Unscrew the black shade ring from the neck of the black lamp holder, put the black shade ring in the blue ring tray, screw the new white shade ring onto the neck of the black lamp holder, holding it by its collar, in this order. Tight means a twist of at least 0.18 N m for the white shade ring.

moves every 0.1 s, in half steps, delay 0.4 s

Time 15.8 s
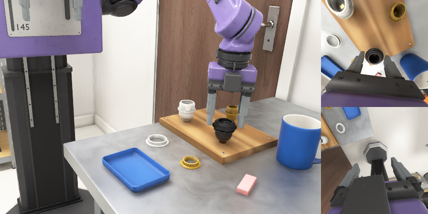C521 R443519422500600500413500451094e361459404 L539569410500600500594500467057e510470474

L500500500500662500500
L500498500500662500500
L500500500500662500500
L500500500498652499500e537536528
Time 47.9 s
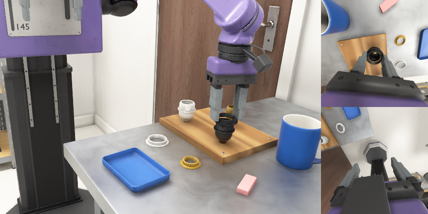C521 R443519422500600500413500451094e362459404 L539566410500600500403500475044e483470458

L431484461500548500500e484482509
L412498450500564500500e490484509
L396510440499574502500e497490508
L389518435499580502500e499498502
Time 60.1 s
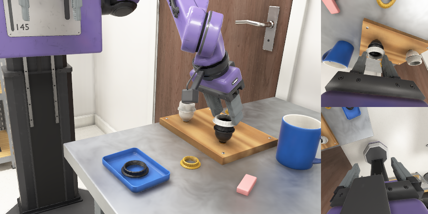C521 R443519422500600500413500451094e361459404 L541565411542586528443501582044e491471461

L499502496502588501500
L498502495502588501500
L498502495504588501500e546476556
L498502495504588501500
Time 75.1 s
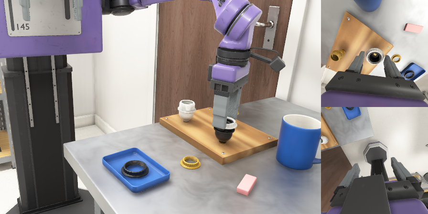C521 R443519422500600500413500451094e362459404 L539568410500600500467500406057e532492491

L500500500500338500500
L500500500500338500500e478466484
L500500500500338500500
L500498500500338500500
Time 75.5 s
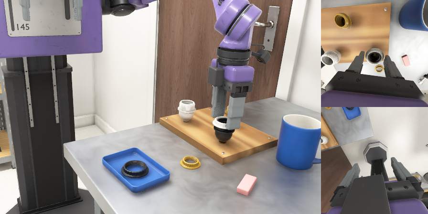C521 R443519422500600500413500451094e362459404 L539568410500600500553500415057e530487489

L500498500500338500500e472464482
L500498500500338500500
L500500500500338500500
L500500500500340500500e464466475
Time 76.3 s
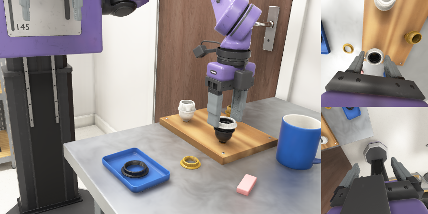C521 R444519422500600500413500451094e362459404 L539568410500600500571500571057e521475482

L500500500501338498500
L500498500501346498500e456482469
L502498501500388500500
L500498500498438499500
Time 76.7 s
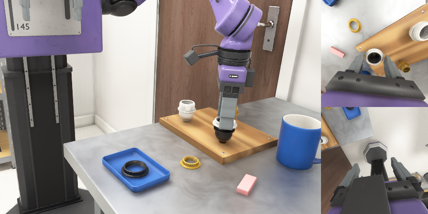C521 R443519422500600500413500451094e362459404 L539568410500600500489500599057e514470478

hold
hold
L500500500
hold
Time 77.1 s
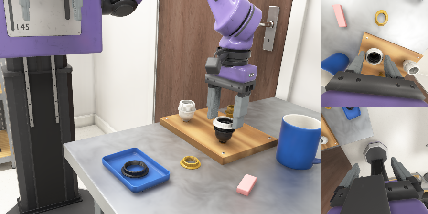C521 R443519422500600500413500451094e362459404 L539568410500600501422500563057e508468474

L500500500500500500473
hold
hold
hold
L499500502500526500500
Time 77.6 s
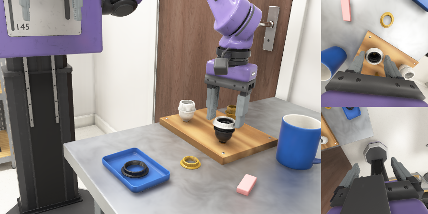C521 R443519422500600500413500451094e362459404 L539568410501600500419500559057e508468474

L499500502502574501500
L499502502502622501500
L499502502502650501500e546522531
L499502502502658501500
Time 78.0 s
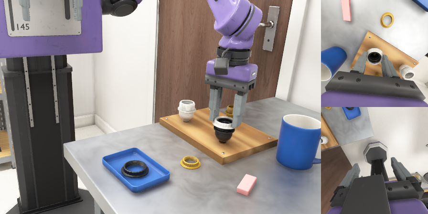C521 R443519422500600500413500451094e362459404 L539568410501600500420501560044e508468474

L499502502502660501500
L499502502502662501500e546532531
L499502502502662501500
L499502502502662501500
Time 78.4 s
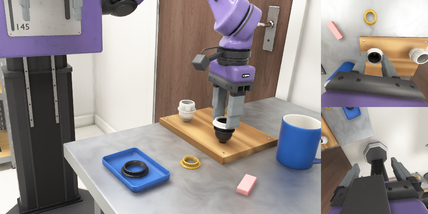C521 R443519422500600500413500451094e362459404 L539568410501600500480500598044e514470478

L499502502502662501500e540540525
L499502502502662501500
L499502502503662499500
L499502502503662499500e529540519
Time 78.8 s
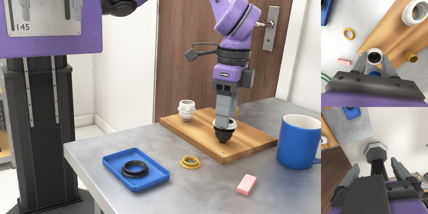C521 R444519422500600500413500451094e361459404 L539568410501600499564500577044e521475483

L499502502503662499500
L499502502503662499500
L499502502500662500500e522538516
L499502502500662500500
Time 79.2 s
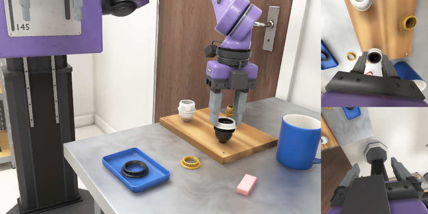C521 R444519422500600500413500451094e361459404 L539568410500600500600500498044e526481487

L499502502500662500500e519538513
L499502502500662500500
L499502502502662501500e515540512
L499502502502662501500
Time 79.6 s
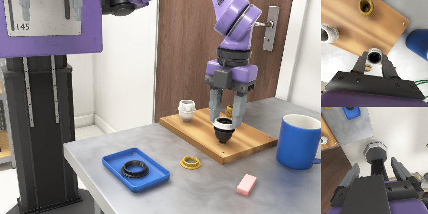C521 R443519422500600500413500451094e362459404 L539568410500600500561500421044e530487489

L499502502502662501500
L499502502502662501500
L499502502502662501500e508532507
L499502502502662501500
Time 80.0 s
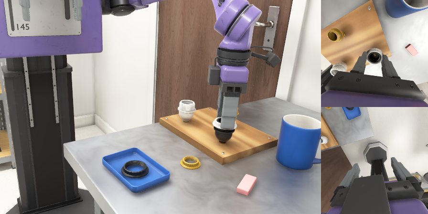C521 R443519422500600500413500451094e362459404 L539568410500600500476500403044e532493491

L499502502502662501500
L499502502500636500513
L499502502500588500500
hold
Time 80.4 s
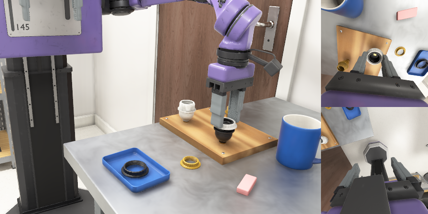C521 R444519422500600500413500451094e362459404 L539569410500600500409500458044e534498492

hold
L498500499500476500500e499500496
L498500499500426500500
L498498499500378500500e497486497
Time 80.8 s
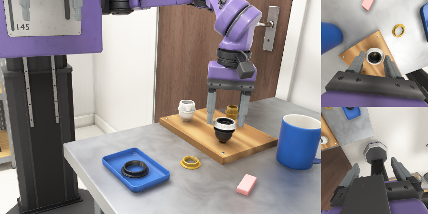C521 R444519422500600500413500451094e362459404 L539569410500600500401500517057e534500493

L500498500500350500500
L500498500500340500500
L500500500500338500500
L500500500501338498500e490470492
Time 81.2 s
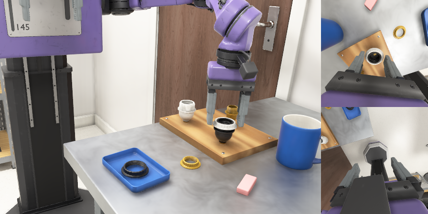C521 R443519422500600500413500451094e362459404 L539569410500600500401500488057e534499493

L500500500501338498500
L500498500500338500500
L500498500500338500500e488470492
L500498500500338500500
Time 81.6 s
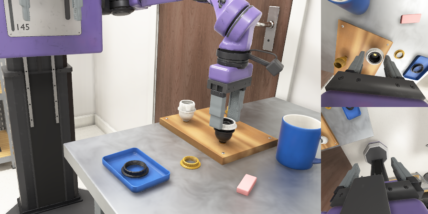C521 R443519422500600500413500451094e362459404 L539569410500600500447500415057e533494491

L500500500500338500500
L500500500500338500500e483466488
L500500500500338500500
L500500500500338500500
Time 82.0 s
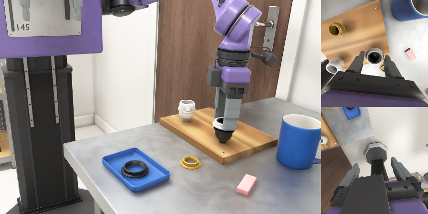C521 R443519422500600500413500451094e362459404 L539569410500600500533500406057e531490490

L500498500500338500500e476464483
L500498500501340498500
L500498500500340500500
L500500500500338500500e469466479
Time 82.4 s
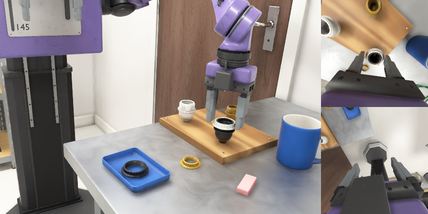C521 R443519422500600500413500451094e362459404 L539569410500600500594500467057e528484487

L500498500500338500500
L500498500500338500500
L502500501500338500500e461468473
L502498501501338498500
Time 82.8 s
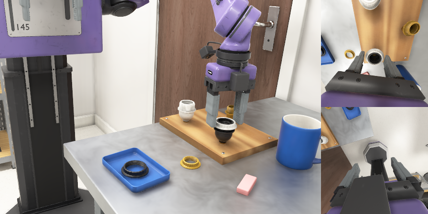C521 R443519422500600500413500451094e362459404 L539569410500600500585500553057e523478484

L500500500501338498500
L500498500499338497500e456474469
L500500500498340499500
L500498500498366499500
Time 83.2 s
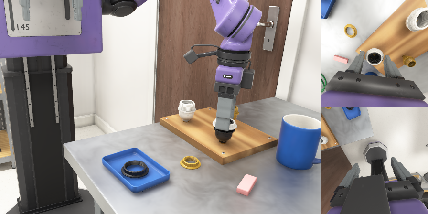C521 R443519422500600500413500451094e362459404 L539569410500600500511500599057e517473480

L500500500500414500500
L500500500500460500500
L500500500
hold
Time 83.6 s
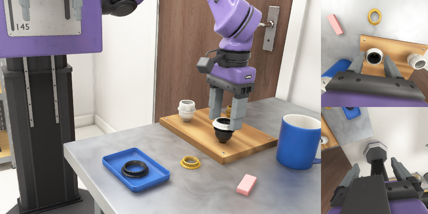C521 R443519422500600500413500451094e362459404 L539569410500600500431500572057e510469475

hold
L499500502500500500473
hold
L500500500
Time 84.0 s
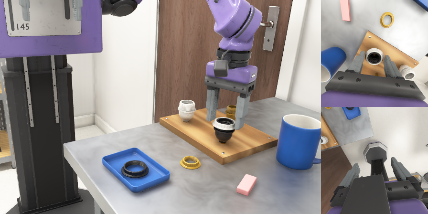C521 R443519422500600500413500451094e362459404 L539569410500600500419500559057e508468474

hold
L500500500500508500500
L497500501500550500500
L497500501500598500500
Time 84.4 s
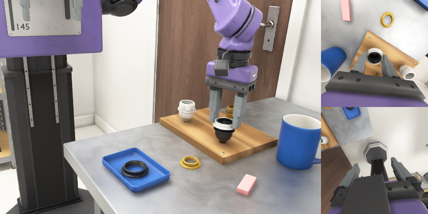C521 R444519422500600500413500451094e362459404 L539569410500600500419500559044e508468474

L497500501500638500500e542518530
L497500501500656500500
L497500501502662501500
L497500501502662501500e550532533
L497500501502662501500
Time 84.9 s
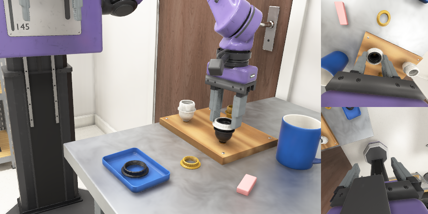C521 R444519422500600500413500451094e362459404 L539569410500600500440500580044e511469476

L497500501501662503500
L497500501501664503500
L497500501502664501500e538542524
L497500501502664501500
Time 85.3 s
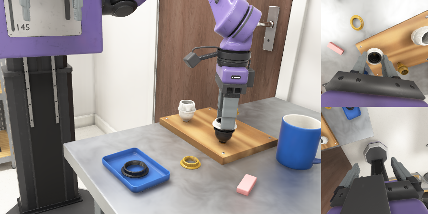C521 R444519422500600500413500451094e361459404 L539569410501600500524500597044e519474481

L499500502502662501500
L499500502502662501500e528540518
L499500502500662500500
L499502502500662500500
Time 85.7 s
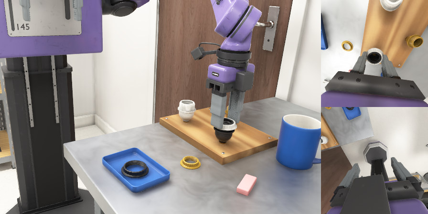C521 R444519422500600500413500451094e362459404 L539569410500600500591500542044e525480485

L499502502500662500500e520538516
L499502502500662500500
L499502502500662500500
L499502502500662500500e515534512
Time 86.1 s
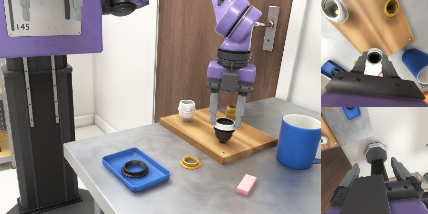C521 R443519422500600500413500451094e361459404 L539569410500600500589500455044e529486488

L499502502500662500500
L499502502502662501500e512536508
L499502502502662501500
L499502502502662501500
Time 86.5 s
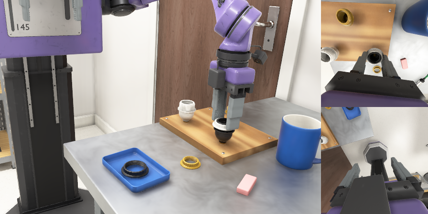C521 R443519422500600500413500451094e361459404 L539569410500600500521500402044e531491490

L499502502500662500500e509532505
L500502500500662500500
L500502500500654500513
L500502500500612500500
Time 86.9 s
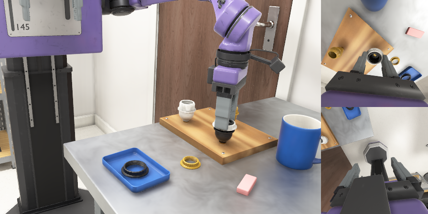C521 R444519422500600500413500451094e362459404 L539569410500600500437500423044e533496492

L500500500500564500500
hold
L500498500500498500500
L498500499500450500500e499496497
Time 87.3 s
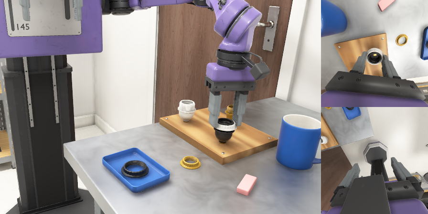C521 R444519422500600500413500451094e362459404 L539570410500600500400500499057e534500493

L498500499500402500500
L498500499500362500500e496482494
L500498500500344500500
L500498500500340500500
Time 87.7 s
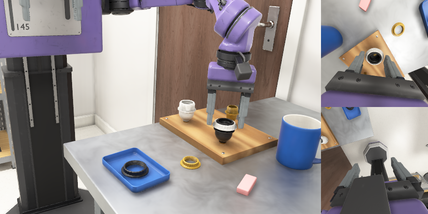C521 R443519422500600500413500451094e362459404 L539569410500600500401500516057e534500493

L499498502500338500500e493472491
L500500500500338500500
L500500500500338500500
L500500500500338500500e489470490
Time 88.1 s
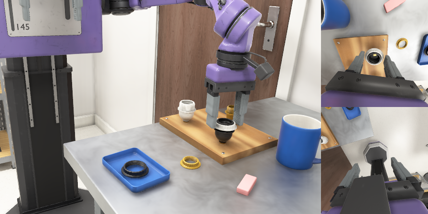C521 R443519422500600500413500451094e362459404 L539570410500600500415500447057e533497492

L500498500501338498500
L499498502500338500500e488472487
L500498500500338500500
L500500500500338500500
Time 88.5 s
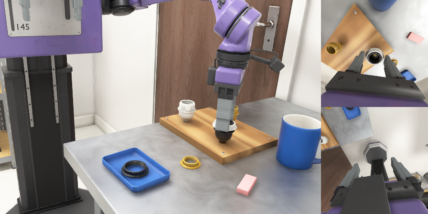C521 R444519422500600500413500451094e362459404 L539570410500600500489500401057e532492491

L500500500500338500500e480466484
L500500500500338500500
L500500500500338500500
L500498500500338500500e473464480
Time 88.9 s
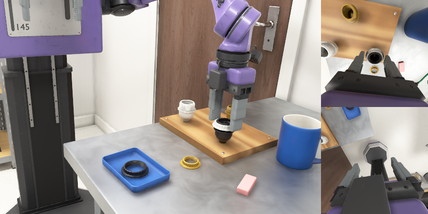C521 R443519422500600500413500451094e362459404 L539570410500600500571500429057e529486489

L500498500500338500500
L500498500500338500500
L500500500500338500500e466468475
L502500501500340500500
